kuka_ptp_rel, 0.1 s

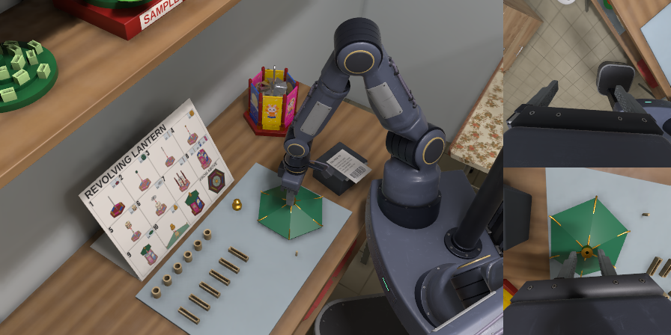R joints -22 36 -41 129 12 18 5, 337 -262 89, 0 0 -100, 48 88 0, 40. L joints 13 4 -9 87 -18 82 -20, 373 428 374, 0 0 -100, 0 -100 0, 110. Torso joints 577. Base. Camera 603 616 1257, -11 -64 -76, -99 15 1

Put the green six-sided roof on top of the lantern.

R: PTP_REL {A1 1.24, A2 0.86, A3 1.11, A4 -0.06, A5 0.38, A6 -1.10, A7 -0.36}
